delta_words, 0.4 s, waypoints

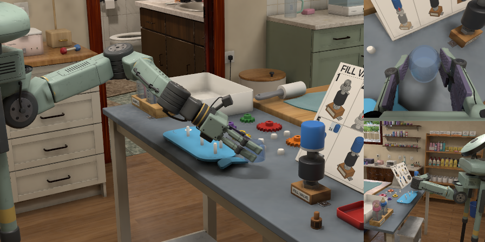R 169 565 1499, 83 56 -9, -11 0 -99, 54. Base. Camera 642, -1 31 95, 100 3 0

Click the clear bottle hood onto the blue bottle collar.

R left 62 up 46 away 132 ccw 12 tipright 2 close 4 B500500500
